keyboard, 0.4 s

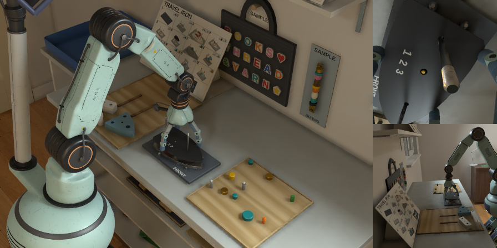R -16 1204 1435, 1 100 -1, 78 0 63, 131, tips 0 -80 146, 61 35 148, -61 34 149. Base. Camera 1261, 0 62 78, 100 0 0

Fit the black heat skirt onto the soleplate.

> f7 x15
